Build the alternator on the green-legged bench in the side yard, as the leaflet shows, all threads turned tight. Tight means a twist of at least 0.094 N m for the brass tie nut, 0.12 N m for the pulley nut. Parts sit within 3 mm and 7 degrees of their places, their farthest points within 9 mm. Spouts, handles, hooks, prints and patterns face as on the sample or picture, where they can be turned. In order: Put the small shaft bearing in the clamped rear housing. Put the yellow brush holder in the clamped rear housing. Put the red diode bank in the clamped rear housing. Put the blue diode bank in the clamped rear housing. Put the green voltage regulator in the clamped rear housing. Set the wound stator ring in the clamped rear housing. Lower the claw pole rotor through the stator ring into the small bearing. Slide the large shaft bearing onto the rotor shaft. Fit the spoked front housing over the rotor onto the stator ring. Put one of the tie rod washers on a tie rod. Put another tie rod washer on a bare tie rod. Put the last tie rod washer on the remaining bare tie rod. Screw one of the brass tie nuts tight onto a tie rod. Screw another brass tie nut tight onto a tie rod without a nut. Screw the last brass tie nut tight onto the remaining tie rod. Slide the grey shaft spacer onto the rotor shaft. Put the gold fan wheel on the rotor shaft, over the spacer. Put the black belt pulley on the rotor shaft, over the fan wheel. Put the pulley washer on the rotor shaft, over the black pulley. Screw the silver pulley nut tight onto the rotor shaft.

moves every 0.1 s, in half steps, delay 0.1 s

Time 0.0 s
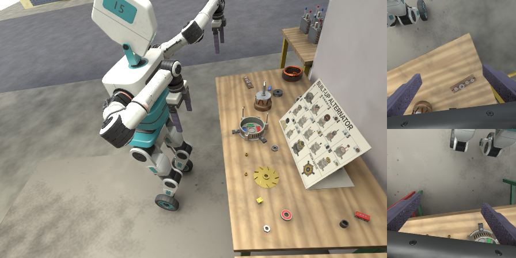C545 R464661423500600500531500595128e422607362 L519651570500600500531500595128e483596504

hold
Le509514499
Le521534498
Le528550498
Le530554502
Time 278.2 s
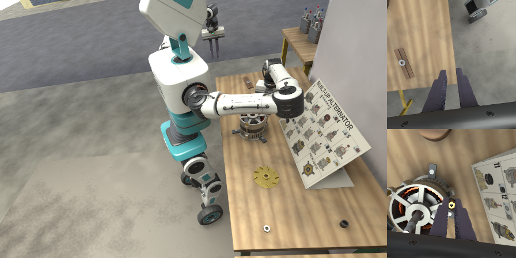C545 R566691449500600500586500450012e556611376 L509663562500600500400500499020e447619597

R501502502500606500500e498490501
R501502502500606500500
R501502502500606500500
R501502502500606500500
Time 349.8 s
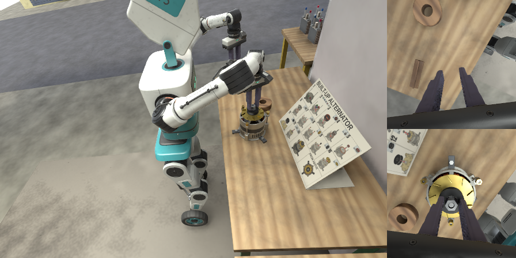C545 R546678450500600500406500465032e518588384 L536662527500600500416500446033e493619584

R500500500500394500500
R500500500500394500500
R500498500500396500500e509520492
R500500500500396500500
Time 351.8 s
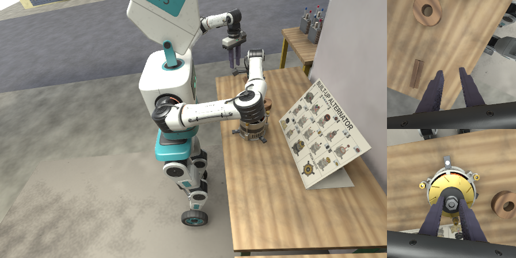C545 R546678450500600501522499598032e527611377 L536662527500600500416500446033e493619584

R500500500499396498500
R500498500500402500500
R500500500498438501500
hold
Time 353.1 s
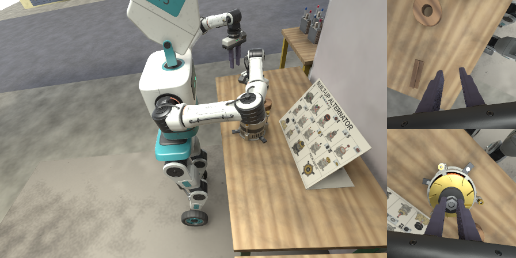C545 R546677450500600500448500585021e527614377 L536662527500600500416500446033e493619584

R500500500500582500500
R500500500500598500500
R500500500500600500500e496482501
R500500500500602500500
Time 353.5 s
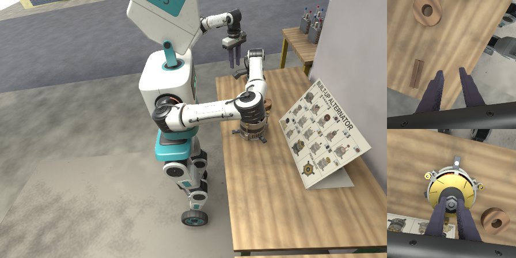C545 R546677450500600500496500600021e527613377 L536662527500600500416500446033e493619584

R500500500502602499500
R500500500502602499500
R500500500500602500500
R500500500500602500500
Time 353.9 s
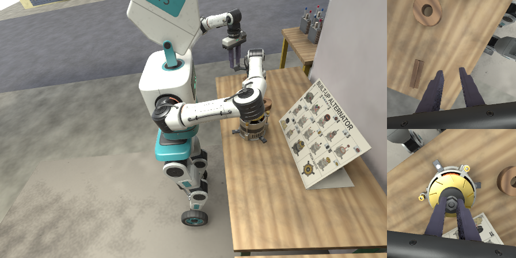C545 R546678450500600500574500567021e526609377 L536662527500600500416500446033e493619584

R500500500500600500500e494478502
R500500500500600500500
R500500500499602498500
R500500500500602500500
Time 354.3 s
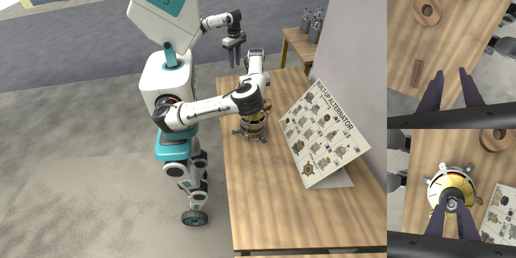C545 R546678450500600500600500496021e525605378 L536662527500600500416500446033e493619584

R500500500500602500500
R500500500499602498500
R500500500500602500500e492476506
R500500500500602500500
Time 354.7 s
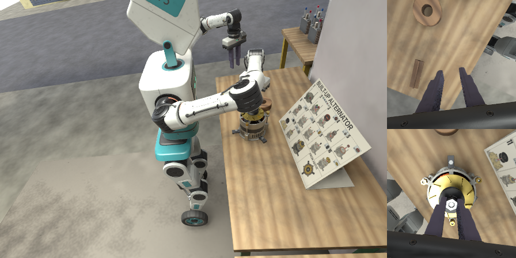C545 R546678450500600500568500427021e524602378 L536662527500600500416500446033e493619584

R500500500499602498500
R500500500500602500500
R500500500500602500500
R500500500500600500500
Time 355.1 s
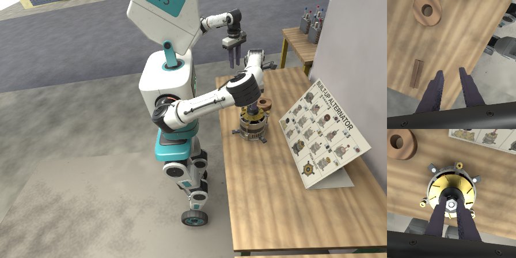C545 R546678450500600500497500400021e522597380 L536662527500600500416500446033e493619584

R500500500500600500500
R500500500500602500500e487470513
R500500500500602500500
R500500500500602500500
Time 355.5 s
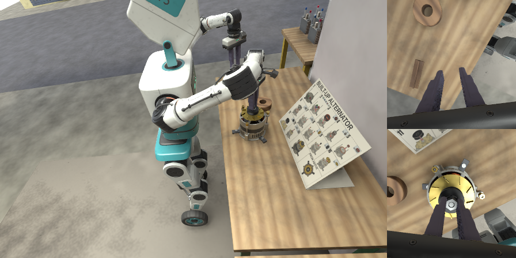C545 R546678450500600500428500430021e520592382 L536662527500600500416500446033e493619584

R500500500500602500500
R500500500500602500500
R500500500500594500500
R500500500500558500500
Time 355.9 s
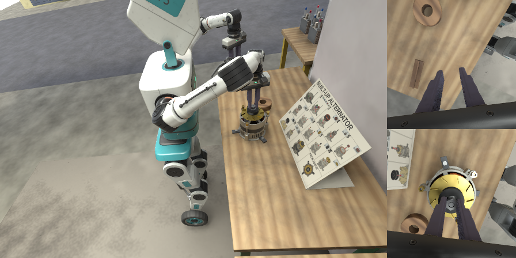C545 R546678450500600500400500500021e517586385 L536662527500600500416500446033e493619584

R500500500500520500500
hold
hold
R500500500500500500511
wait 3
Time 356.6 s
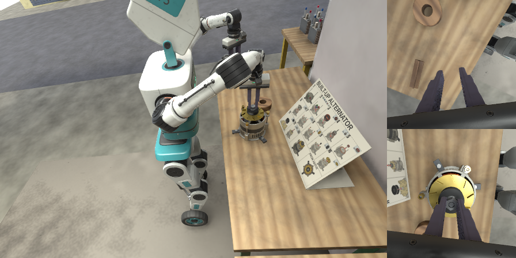C545 R546678450500600500401500517021e516584386 L536662527500600500416500446033e493619584

hold
hold
R500500500500476500500
R500500500500432500500
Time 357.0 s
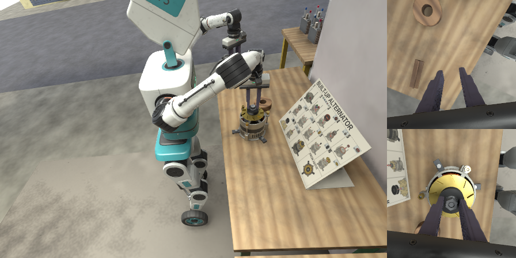C545 R546678450500600500401500515032e516584386 L536662527500600500416500446033e493619584

R502500499500404500500
R500500500500396500500
R500500500500394500500
R500500500500394500500
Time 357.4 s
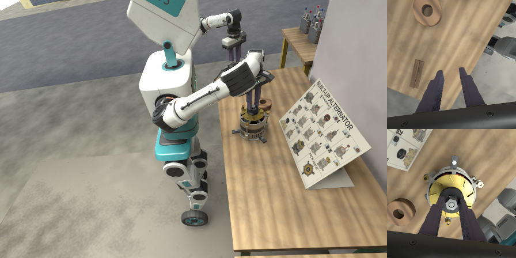C545 R546678450500600500416500446032e519589383 L536662527500600500416500446033e493619584

R500500500500396500500e509520492
R500500500500396500500
R500500500500394500500
R500500500500394500500
